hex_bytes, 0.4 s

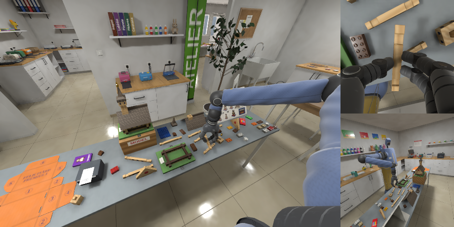R 280 679 555, 4 100 1, 100 -4 7, 10, tips 0 -17 175, 15 16 177, -15 15 177. Base. Camera 776, 0 61 79, 100 0 0

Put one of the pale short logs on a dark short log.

71728B7CF7E881052FFFF800800800800800800800800800800800800
